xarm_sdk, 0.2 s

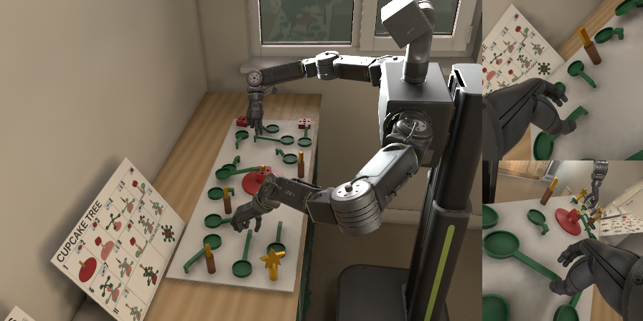R 569 -277 70, 0 0 -100, -11 99 0, 36, tips 13 15 104, 20 64 105, 5 64 105, -8 34 56, -18 33 50. L 502 289 70, 0 0 -100, -100 0 0, 36, tips 13 -15 104, 20 -64 106, 5 -64 106, -8 -33 55, -18 -33 50. Base. Camera 249 1221 991, 22 -79 -57, -97 -21 -8
right.set_servo_cartesian([568.8, -276.7, 70.4, 179.9, -0.2, -173.5])
right.set_gripper_position(376)
right.move_thumb(12.6, 15.4, 104.5)
right.move_index(20.0, 63.5, 105.3)
right.move_middle(5.5, 63.8, 105.1)
right.move_ring(-8.1, 34.0, 55.6)
right.move_little(-17.9, 32.9, 50.5)
left.set_servo_cartesian([501.6, 289.5, 69.8, -179.9, -0.1, -89.9])
left.set_gripper_position(384)
left.move_thumb(13.0, -14.8, 104.4)
left.move_index(20.2, -63.9, 105.6)
left.move_middle(5.0, -63.7, 105.6)
left.move_ring(-8.0, -33.2, 55.1)
left.move_little(-17.5, -32.9, 49.8)
base.move(0.0, 0.0, 0.0)

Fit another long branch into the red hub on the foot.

right.set_servo_cartesian([569.1, -276.1, 63.6, 179.9, -0.3, -173.0])
right.set_gripper_position(284)
right.move_thumb(12.6, 20.4, 104.5)
right.move_index(20.0, 58.5, 105.3)
right.move_middle(5.5, 58.8, 105.1)
right.move_ring(-8.9, 34.1, 55.2)
right.move_little(-17.7, 32.9, 50.8)
left.set_gripper_position(387)
left.move_thumb(13.0, -14.9, 104.5)
left.move_index(20.2, -63.1, 105.6)
left.move_ring(-8.1, -33.3, 54.4)
left.move_little(-17.8, -32.9, 49.3)
base.move(0.1, 0.0, 0.0)
